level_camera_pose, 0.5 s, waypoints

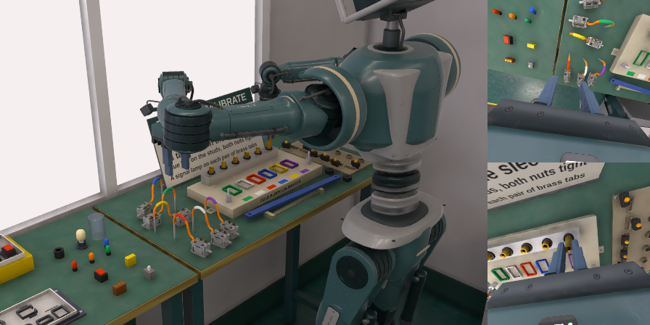R 81 746 1826, 0 100 1, 70 -1 71, 14. L -163 636 1351, -1 100 -1, 69 1 72, 42. Base. Camera 849, 0 42 91, 100 0 0
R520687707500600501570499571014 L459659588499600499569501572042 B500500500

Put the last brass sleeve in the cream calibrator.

R520690707500600501570500571008
